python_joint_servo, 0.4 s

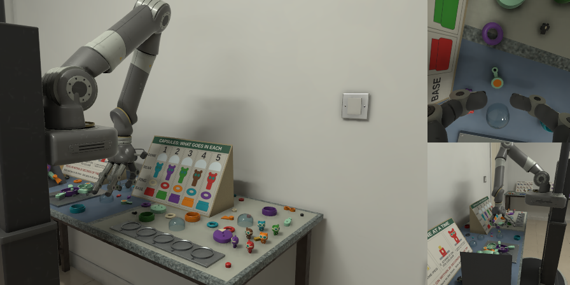R joints 1 46 37 134 -78 31 -111, 350 201 63, -5 -1 -100, -94 -32 5, 32, tips 0 -29 158, 30 124 157, 0 26 160, -30 125 157. Torso joints 855. Base. Camera -376 -929 441, 73 67 -15, 67 -74 1
arm.servo_j([0.020, 0.803, 0.645, 2.333, -1.364, 0.543, -1.939])
arm.gripper.move(0.032)
arm.move_thumb(0.000, -0.029, 0.158)
arm.move_index(0.030, 0.124, 0.157)
arm.move_middle(0.000, 0.026, 0.160)
arm.move_ring(-0.030, 0.125, 0.157)
torso.move(0.855)
base.move(0.000, 0.000, 0.000)

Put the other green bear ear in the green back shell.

arm.servo_j([-0.025, 0.844, 0.591, 2.317, -1.428, 0.508, -1.862])
arm.gripper.move(0.031)
arm.move_thumb(0.000, -0.028, 0.158)
